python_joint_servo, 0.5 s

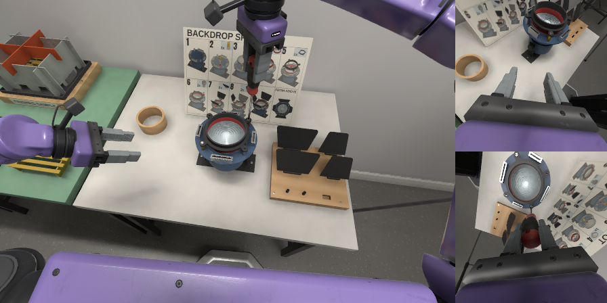R joints 121 14 76 74 82 115 -102, 521 -23 1101, 0 0 -100, 85 52 0, 32. L joints 60 113 109 137 121 44 -69, 385 269 964, 39 -66 -64, -86 -51 0, 56. Torso joints 715. Base. Head 4 59. Camera 118 6 1416, 51 4 -86, 8 -100 0
right.servo_j([2.115, 0.247, 1.334, 1.295, 1.436, 2.002, -1.781])
right.gripper.move(0.032)
left.servo_j([1.040, 1.966, 1.901, 2.399, 2.114, 0.772, -1.203])
left.gripper.move(0.056)
torso.move(0.715)
base.move(0.000, 0.000, 0.000)
head.move(0.078, 1.029)

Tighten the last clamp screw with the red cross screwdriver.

right.servo_j([2.108, 0.252, 1.333, 1.303, 1.435, 1.990, -1.811])
right.gripper.move(0.022)
left.servo_j([1.039, 1.964, 1.902, 2.397, 2.112, 0.773, -1.201])
